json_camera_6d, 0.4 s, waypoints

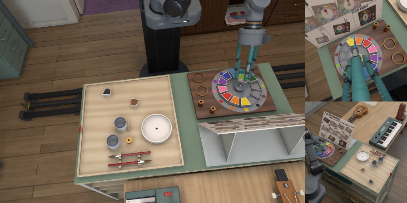R 402 -112 918, 1 92 40, -93 15 -33, 44. Base. Camera 880, -7 -50 -87
{"arm": {"position": [0.402, -0.112, 0.918], "rotation": [0.365, 0.367, -0.856, -0.931, 0.152, -0.332], "gripper": 0.044}, "base": [0.000, 0.000, 0.000]}

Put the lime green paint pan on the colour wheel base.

{"arm": {"position": [0.473, -0.094, 0.941], "rotation": [0.496, 0.224, -0.839, -0.862, 0.241, -0.446], "gripper": 0.035}, "base": [0.000, 0.000, 0.000]}
